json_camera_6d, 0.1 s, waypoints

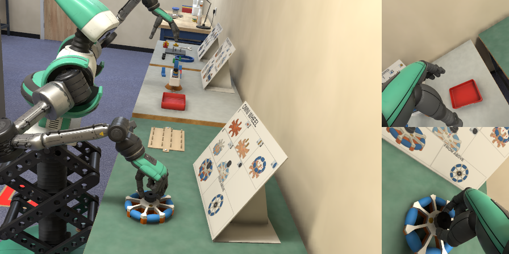R -113 193 1106, -14 92 37, 99 14 4, 19, tips 14 22 124, 15 68 125, 6 45 63, -10 43 56, -22 42 51. L -126 -415 1792, -13 92 38, -97 -5 -22, 96, tips 15 12 123, 21 -106 124, 4 -106 125, -13 -107 122, -28 -104 102. Base. Camera 663, 13 -92 -38
{"right": {"position": [-0.113, 0.193, 1.106], "rotation": [0.017, -0.375, 0.927, 0.990, 0.137, 0.037], "gripper": 0.019, "thumb": [0.014, 0.022, 0.124], "index": [0.015, 0.068, 0.125], "middle": [0.006, 0.045, 0.063], "ring": [-0.010, 0.043, 0.056], "little": [-0.022, 0.042, 0.051]}, "left": {"position": [-0.126, -0.415, 1.792], "rotation": [0.182, 0.396, -0.900, -0.975, -0.047, -0.218], "gripper": 0.096, "thumb": [0.015, 0.012, 0.123], "index": [0.021, -0.106, 0.124], "middle": [0.004, -0.106, 0.125], "ring": [-0.013, -0.107, 0.122], "little": [-0.028, -0.104, 0.102]}, "base": [0.000, 0.000, 0.000]}

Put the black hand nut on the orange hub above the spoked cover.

{"right": {"position": [-0.114, 0.199, 1.106], "rotation": [0.596, -0.232, 0.769, 0.789, 0.347, -0.507], "gripper": 0.005, "thumb": [0.020, 0.050, 0.115], "index": [0.020, 0.041, 0.116], "middle": [0.006, 0.045, 0.063], "ring": [-0.010, 0.043, 0.056], "little": [-0.021, 0.041, 0.052]}, "left": {"position": [-0.125, -0.414, 1.791], "rotation": [0.182, 0.397, -0.899, -0.975, -0.047, -0.218], "gripper": 0.096, "thumb": [0.015, 0.012, 0.123], "index": [0.021, -0.106, 0.124], "middle": [0.004, -0.106, 0.125], "ring": [-0.013, -0.107, 0.122], "little": [-0.028, -0.104, 0.102]}, "base": [0.000, 0.000, -0.001]}
